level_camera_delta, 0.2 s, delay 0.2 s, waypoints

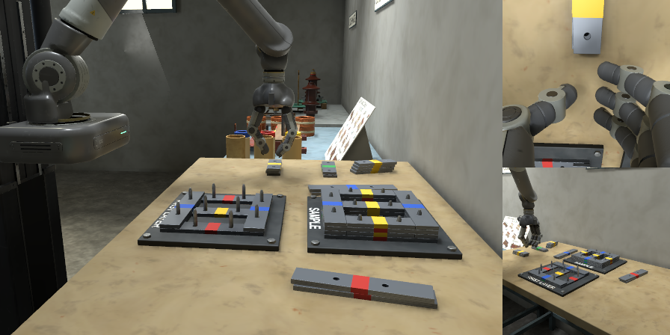R 59 240 1219, -1 100 0, 99 1 -13, 20, tips 0 -23 176, 30 21 178, 0 21 178, -30 21 178. Base. Camera 334, 0 24 97, 100 1 0

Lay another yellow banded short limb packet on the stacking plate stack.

R509502579500499499501t500499500i500500500m500500500r500500500 B500500500
